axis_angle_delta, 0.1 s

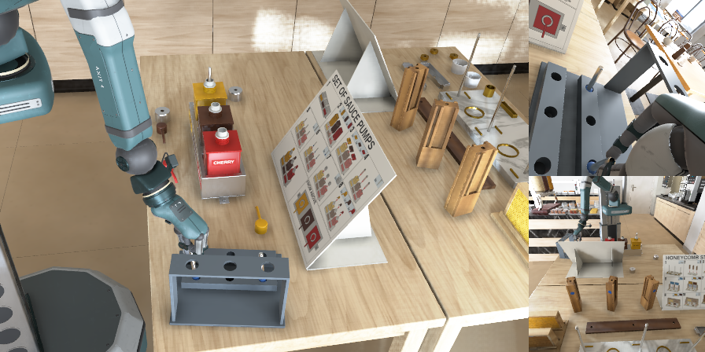R 301 -440 884, 0 0 -100, 46 -89 0, 0, tips 15 38 124, 16 59 125, 7 44 72. Base. Camera 24 -1144 1723, 41 65 -64, 88 -48 7

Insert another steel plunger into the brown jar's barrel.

position: 0.2 -0.8 0.2; rotation: 0.01 0.00 -1.00 0.5; thumb: 0.0 0.5 -0.1; index: 0.1 -0.6 -0.2; middle: 0.0 0.0 -0.3
base: 0.0 0.0 0.0
